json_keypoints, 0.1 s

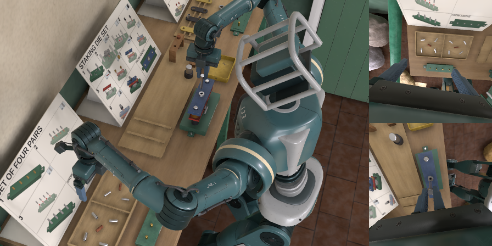R 357 -155 211, 0 0 -100, -99 -17 0, 14. L 411 436 283, 0 0 -100, 0 -100 0, 110. Base. Camera -191 1102 1608, 28 -57 -77, -89 -46 2
{"right": {"points": [357.6, -154.9, 330.7, 373.9, -152.7, 210.7, 340.8, -158.2, 210.8]}, "left": {"points": [411.0, 436.0, 402.6, 411.1, 371.0, 282.6, 411.0, 501.0, 282.5]}, "base": [0.0, 0.0, 0.000]}

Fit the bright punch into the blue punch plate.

{"right": {"points": [356.6, -156.2, 325.6, 366.0, -155.4, 205.5, 346.3, -158.7, 205.6]}, "left": {"points": [411.3, 436.4, 402.2, 411.4, 371.4, 282.2, 411.2, 501.4, 282.2]}, "base": [0.0, -0.2, 0.000]}
